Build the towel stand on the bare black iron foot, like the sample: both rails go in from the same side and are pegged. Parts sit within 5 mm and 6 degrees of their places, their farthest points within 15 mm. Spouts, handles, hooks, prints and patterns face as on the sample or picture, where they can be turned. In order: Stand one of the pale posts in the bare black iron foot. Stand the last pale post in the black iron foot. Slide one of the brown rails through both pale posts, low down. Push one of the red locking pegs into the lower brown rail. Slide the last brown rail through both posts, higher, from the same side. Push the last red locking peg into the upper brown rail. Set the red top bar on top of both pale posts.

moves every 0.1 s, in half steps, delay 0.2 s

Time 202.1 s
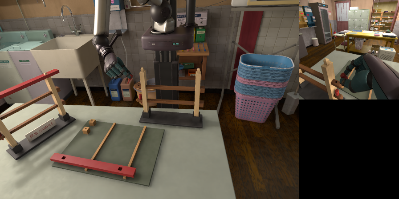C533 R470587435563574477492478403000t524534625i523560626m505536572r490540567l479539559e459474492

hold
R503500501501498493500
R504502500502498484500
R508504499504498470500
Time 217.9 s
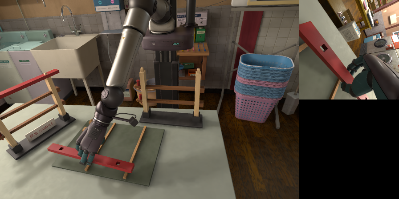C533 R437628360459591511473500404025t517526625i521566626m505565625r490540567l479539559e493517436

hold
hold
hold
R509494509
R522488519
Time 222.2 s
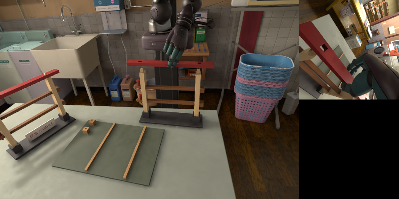C533 R517572424459591510483503402025t517526625i521566626m505565625r490540567l479539559e533453500

R501510502
R503506501
R504502500
R504500500
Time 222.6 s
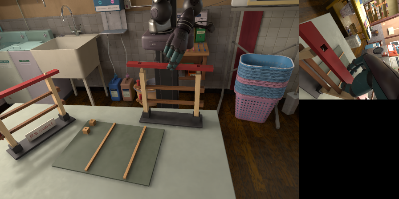C533 R517574424458590510483503402025t517526625i521566626m505565625r490540567l479539559e535454499

R504500500499500498500
R503504501500500496500
R501506502499500494500
R497506503499500494500
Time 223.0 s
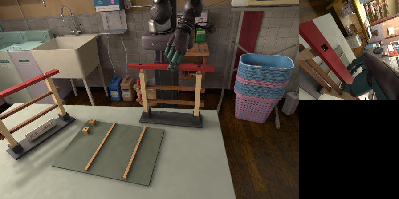C533 R518574424458590510483503401025t517526625i521566626m505565625r490540567l479539559e535454498

hold
hold
R499500503499500498500
hold
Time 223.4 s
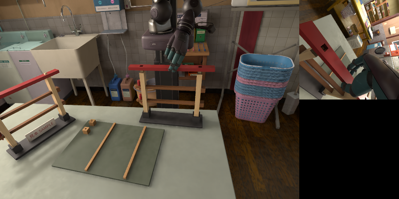C533 R518575424461592510483503401025t517526625i521566626m505565625r490540567l479539559e535454498

hold
hold
R498502501
R498504501
R496506502
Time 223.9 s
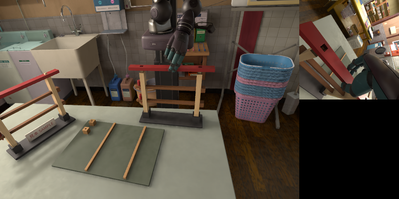C533 R518576424462592509483503401025t517526625i521566626m505565625r490540567l479539559e535454498

R497506503
R497504503
R499502503
hold
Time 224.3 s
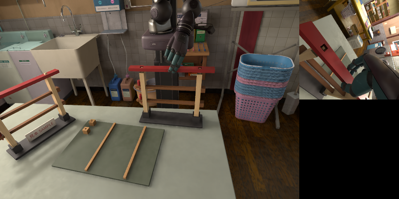C533 R518577424462592509483503401025t517526625i521566626m505565625r490540567l479539559e536455497

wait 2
Rt499502500i500499500m499500500
Rt501500500i500499500m500499500
Rt500498500i500502500m500502500
Rt500497500i500504500m500504500
Rt499491499i500511499m500511499
Ri501510499m501510500
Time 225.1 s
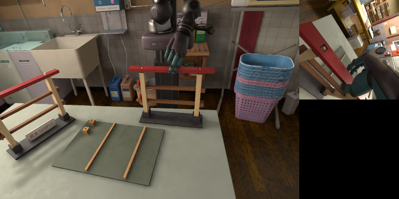C533 R518577424462592509483503401029t517523625i521567626m505567625r490540567l479539559e537455497

Rt499495499i502507499
Rt499499500i502502500m501502500
hold
Rm501500500
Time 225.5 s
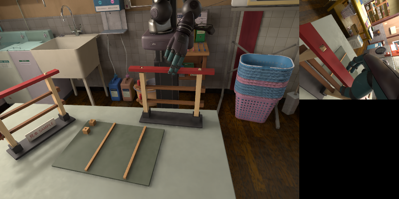C533 R518577424462592509483503401047t516515624i522577625m505577625r490540567l479539559e537455497

R498496501t499501500
R498490501
R499478503
R497466503
R497462503
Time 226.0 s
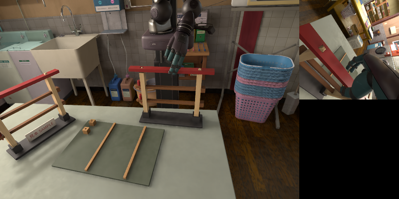C533 R518576423462592509483503401046t515516624i523578626m506577625r490540567l479539559e536454497

R497466503
R499478503
hold
R498496501
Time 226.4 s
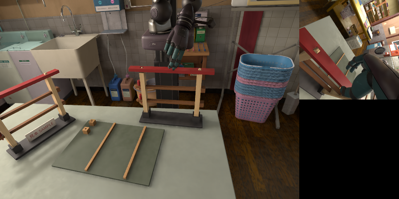C533 R518570424462592509483503401046t515516624i523578626m506577625r490540567l479539559e531452501

hold
hold
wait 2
Re482498495
Re472498491
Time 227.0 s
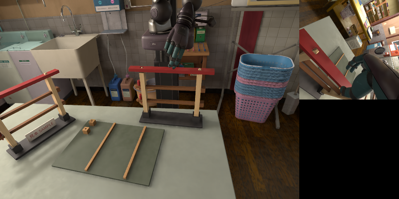C533 R518570424462592509483503401046t515516624i523578626m506577625r490540567l479539559e530452502

Re465498489
Re466498489
Re468498488
Re468498488
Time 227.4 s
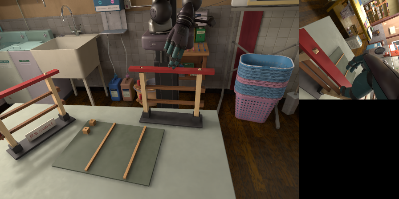C533 R518570424462592509483503401046t515516624i523578626m506577625r490540567l479539559e526452501

Re469500490
Re469500490
Re469500490
Re468502488
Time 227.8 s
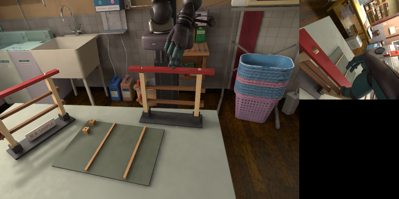C533 R518570424462592509483503401046t515516624i523578626m506577625r490540567l479539559e520451498

Re468502488
Re468502488
Re466504487
Re463504486
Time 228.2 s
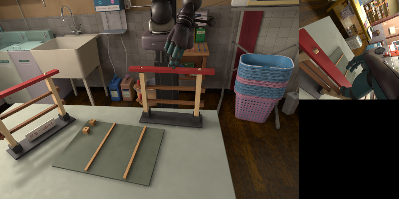C533 R518570424462592509483503401046t515516624i523578626m506577625r490540567l479539559e514452496

Re462506484
Re460508483
Re457510482
Re452512480
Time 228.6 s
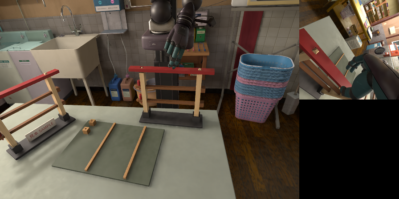C533 R518570424461592509483503401046t515516624i523578626m506577625r490540567l479539559e509452494

Re448514477
Re443518475
Re437522471
Re432528469
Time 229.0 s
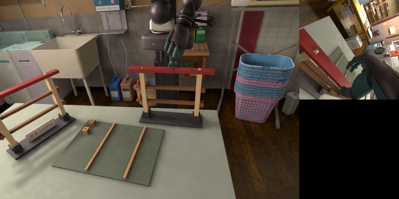C533 R518570424461592509483503401046t515516624i523578626m506577625r490540567l479539559e501454491

R495498502499502498500t500505500i500495500m500495500e436526478
R485498507498502495500e455514502
R470498511497500488500t500505500i500495500m500495500e472496535
R453498517494500481500t500504500i500495500m500495500e483480569
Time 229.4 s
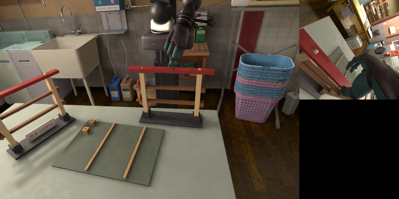C533 R518570424463592509482503402039t515520625i523574626m506573625r490540567l479539559e488459487

R438498519494500476500t500504500i500495500m500495500e490476590
R431498522492502473500t500504500i500494500m500495500e497476597
R427500524494500472500t500505500i500494500m500495500
R427500524493500470500t500505500i500494500m500495500
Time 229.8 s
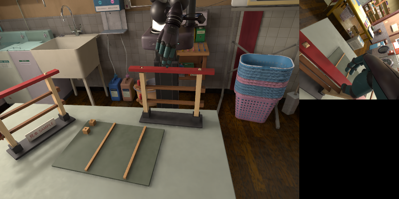C533 R509570426474596506483502402028t515524625i523568626m506567625r490540567l479539559e486455500

R429500523492500473500t500505500i500494500m500495500
R430500520492502473500t500505500i500494500m500495500
R438506519494502476500t500505500i500494500m500495500
R454516514494502481500t500505500i500494500m500495500
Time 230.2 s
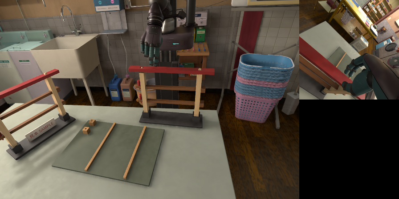C533 R499570429489599503483501401017t515529625i523561626m506562625r490540567l479539559e487453511

R472524510497500488500t500505500i500494500m500495500e448520506
R488526508t500505500i500494500m500495500e440524494
R495524504t500505500m500495500e446524491
R500518504t500502500i500498499m500498500e459518492
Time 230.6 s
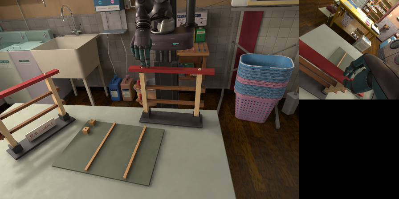C533 R492573431500600500482500402004t515535625i524554626m506556625r490540567l479539559e483454516

R500514504t500508497i499495498m500498498r500500499l500500499e471514493
R500512504t501510497i499495498m500496498r500500498e478512495
Rt501511497r500500497l500500498e482510495
hold
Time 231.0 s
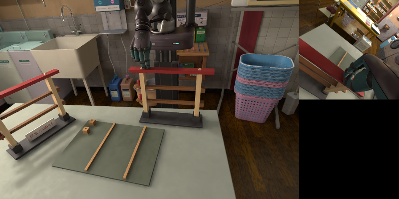C533 R491574431500600499482499402000t515537625i524551626m506552624r490540566l479539559e477457515

Rt501510497i499496499r500501498l500500498
Rt501511496i499496498m499498499r500501498
R500508500
R499504498500500500500t501513495i499495497m499497498
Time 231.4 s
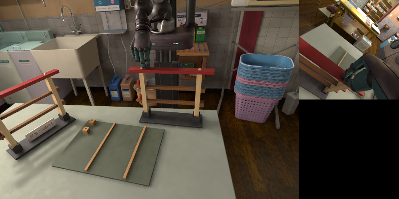C533 R491574432500600500482500402000t515539624i523549625m506549624r490540563l479539557e477457515

R499494498t502514495m500496498r500500499l500501499
R498480501
R498468501t502515495i498494498m500496498
R500462500t502515494i497493497m499495497r500500499
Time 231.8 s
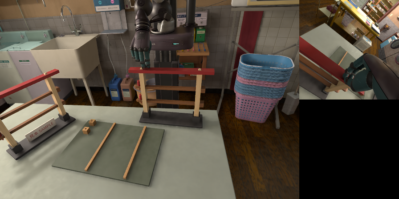C533 R491574432500600500482500402000t515542623i524549624m506549624r490541562l479540556e480456516

R502468499t502515494i497492497m499494497l500500499e550484519
R500480500t502516493i497491496r500501499e524492514
Rt502517492m500493497
Rt503518492i498490496r499501499
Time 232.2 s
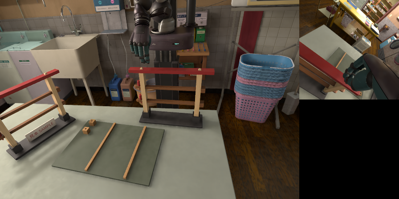C533 R491569431500600500482500402000t515543623i523550625m505549623r490541561l478540555e489452519

Rt502516493i498491496m500494497r499501498l500501498
Rt501507497i499496498m500498499r500501497
Rt500499500i499500500m500502501l501501498
hold
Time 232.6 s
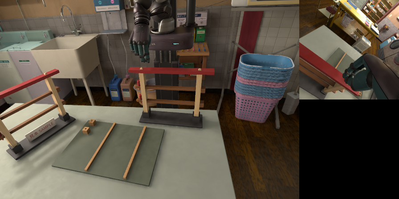C533 R491568431500600500482500402000t515544623i524549625m506549624r490542559l478541553e490452519

R501500502r500499501l500499501
hold
R501502502r500499502l500499502
hold
hold
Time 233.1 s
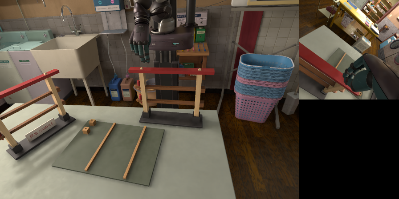C533 R492568431500600500482500402000t515541624i524550625m506550625r490542559l478540553e491452519

hold
R514500498t500502500m500499500
R532500494r500500501
R563502485i499498499
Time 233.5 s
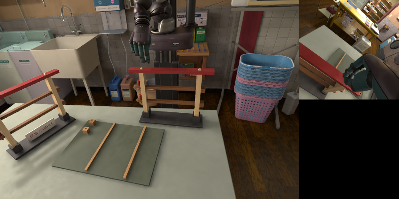C533 R492568431500600500482500402000t515541624i524550625m506550625r490541560l478540554e491452519

R587504479e524496461
R602506474t500503499e494504452
R609506474e468512444
R609506474
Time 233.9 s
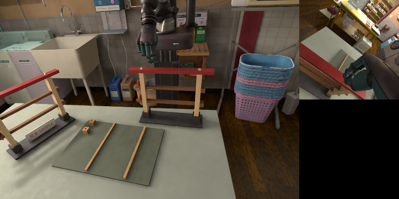C533 R503569429500600500483500402000t515541624i523550625m506550625r490541561l478540554e496451512

R610506473
R610506473
R607508474
R591512479
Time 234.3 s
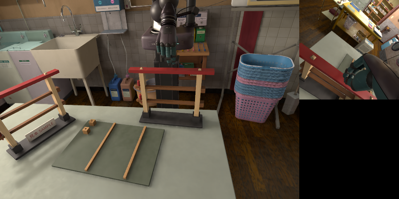C533 R519570424500600500482500402000t515541624i523550625m506550625r490541561l478540554e491453503

R572518485e496532417
R543522494500500500500
R520526500
R503520503
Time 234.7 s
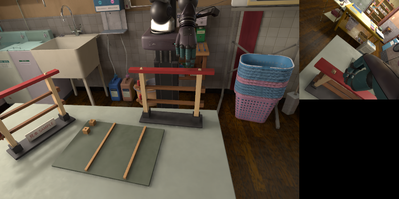C533 R536572420500600500482500402000t515541624i523550625m506550625r490541561l478540554e490458487

R501514506t501502499
Rt503515494i498492497m500493496l500500501
R498514505t505529485i496485493m499487492r500500499l501500500
Rt506536479i495481490m498484489r500501498l500501498
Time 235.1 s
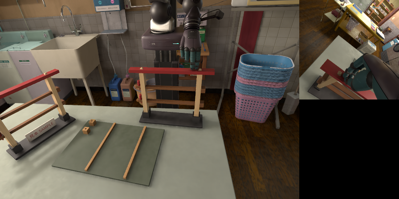C533 R539574419500600499482499402000t514542624i523550625m506550625r490541561l478540554e489460482

Ri495483491m498485490r500500497
Rr499501497l500501498
Rt506532481l500501498
R498508505r500501498
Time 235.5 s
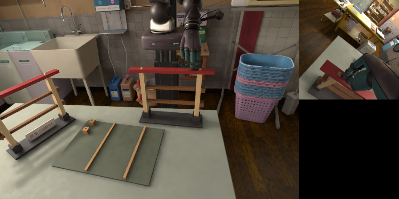C533 R539575419500600499482499402000t514546622i523547624m506548623r490542559l478541553e489460482

R498500505
R497488503r500501499
R499474503
R499464503
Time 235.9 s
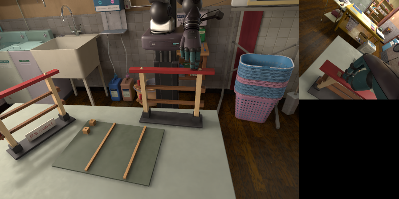C533 R539574419500600499482499402000t515546622i524548624m506548623r490543556l478542551e490460483

R500464504t504525486i495487493m499489493r500501498l500501498
R497476503t502517491i497491496m499493496
R499488503t501508496i498496499m499497499r500501498
Rt500498500i498502501m500501501r499501498l500501498
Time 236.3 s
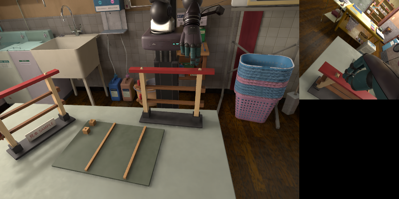C533 R539569420500600500482500402000t515547622i525546624m506548623r490544555l478543550e491457489

Rt500495501i500501501m500503502r499500500l500499500
Ri500501500r500499503l501498503
Rr500498504l501498504
Rt500498500r500498504l501498504
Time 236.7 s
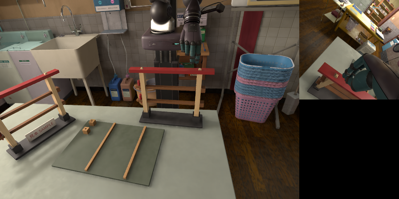C533 R539569419500600500482500402000t515544622i525550625m505550625r490544554l477543549e491457489

R497498503r500499503l501499503
Rt500499500
Rr500500501
Rt501506498i499496499m500497498r500500501l500500501
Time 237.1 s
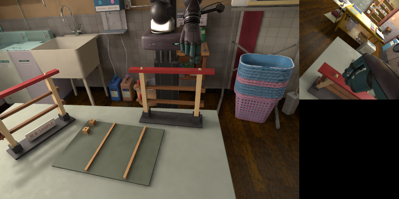C533 R539569419500600500482500402000t515542622i525550625m505551625r490542559l478540553e491457489

Rt503520491i497489496m500490494
Rt504525488i496487494m500488492r500501498l500501498
Rt503514493i497493496m500493496
R499494503t501506497i497498499m499498499r500500498l500500499
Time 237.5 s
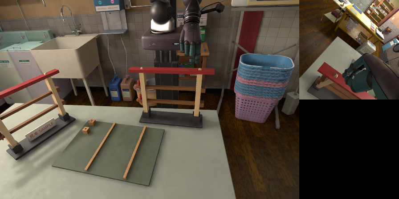C533 R539568420500600500482500402000t515547620i526547625m504549624r490542560l478540555e491457490

R499488503t498487502i500512503m499513502r500499503l500500502
R498478505t499465504i501531503m500530503r500499504l501498504
R496466511t499460504i503536502m499534503l501497504
R494456525t499469502i500526500m501523501r500498504l501499504e517476569
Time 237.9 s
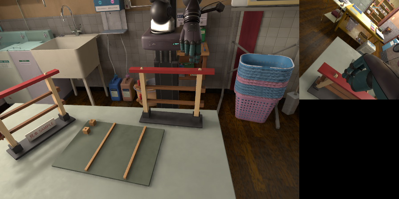C533 R539568420500600500482500402000t515549620i525550625m504551624r490542559l478541553e491456490

R491452543t500485500i498513498m501512499l500500503e538470599
R489458555t500495500m502504499r500499503e558468616
R489472553i498501499e551478600
R490486546503500501500e512492561
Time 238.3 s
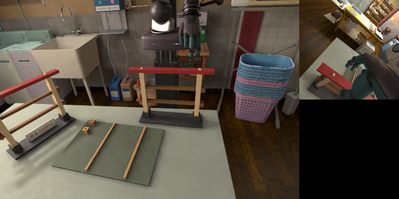C533 R538560424500600500482500402063t514508624i526585626m505585626r490540564l478539559e497451507

R491490539t501501500
R488490538i499499499
R489486540
R488482551
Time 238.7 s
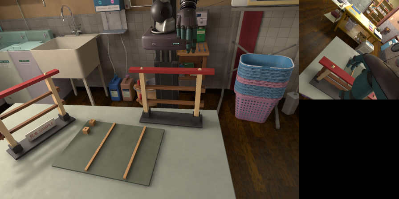C533 R536557432499600501482501402063t515507624i524586626m506586626r490540566l478539559e495451515

R487480560
R489482553
R489486540498500501500
hold
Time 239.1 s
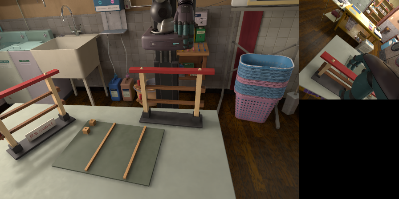C533 R535555439500600501482501402063t515508624i524585625m506586626r490540566l478539559e482455516

R498496510500500500500
hold
hold
hold
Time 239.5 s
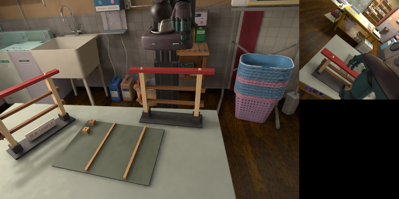C533 R534553444499600500482500402063t515508624i524585625m506586626r490540566l478539559e474458518

hold
hold
R503502501
hold
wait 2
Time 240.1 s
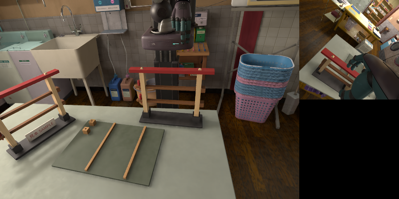C533 R534553444500600500482500402063t515508624i524585625m506586626r490540566l478539559e474458518

hold
hold
hold
hold
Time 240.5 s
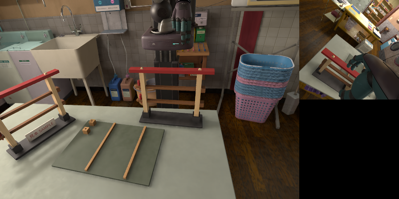C533 R534553444500600500482500402063t515508624i524585625m506586626r490540566l478539559e474458518

hold
hold
hold
hold
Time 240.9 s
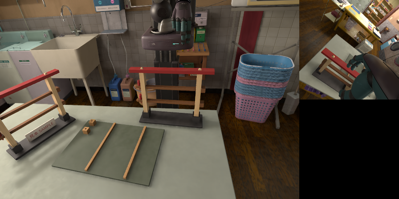C533 R534553444500600500482500402063t515508624i524585625m506586626r490540566l478539559e474458518

hold
hold
hold
hold
